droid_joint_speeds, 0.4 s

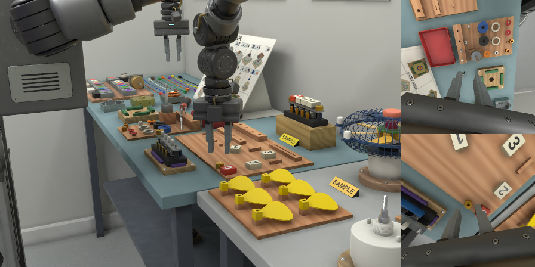R joints 108 12 -127 118 -53 2 -46, 434 -126 910, 0 0 -100, 83 -55 0, 30. L joints 132 47 -126 120 -74 22 -131, 450 350 1074, 0 0 -100, -95 31 0, 24. Torso joints 748. Base. Camera 69 -1175 1274, 28 92 -28, 95 -30 -3

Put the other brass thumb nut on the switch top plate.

[-0.18, 0.02, 0.03, -0.07, -0.07, -0.12, -0.07, 0.73, 0.01, 0.00, 0.00, 0.00, -0.01, 0.01, 0.00, 0.78, -0.005, 0.000, 0.000, 0.000]
